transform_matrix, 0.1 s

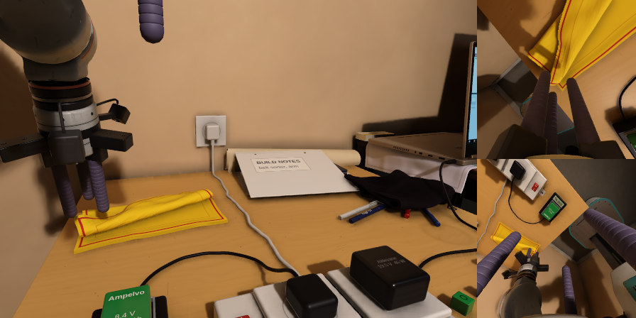R 504 97 281, 0 0 -100, 0 -100 0, 116. L 457 338 63, 0 24 -97, 91 -41 -10, 33. Camera 556 -94 242, 30 91 -27, 95 -31 2
right matrix: 1.000 0.000 -0.002 0.504 0.000 -1.000 -0.001 0.097 -0.002 0.001 -1.000 0.281; gripper: 0.116
left matrix: 0.425 0.905 -0.001 0.457 0.879 -0.412 0.241 0.338 0.218 -0.104 -0.970 0.063; gripper: 0.033

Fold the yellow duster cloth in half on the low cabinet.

right matrix: 1.000 0.000 -0.001 0.504 0.000 -1.000 -0.001 0.098 -0.001 0.001 -1.000 0.281
left matrix: 0.449 0.894 -0.001 0.470 0.882 -0.443 0.160 0.350 0.143 -0.073 -0.987 0.080
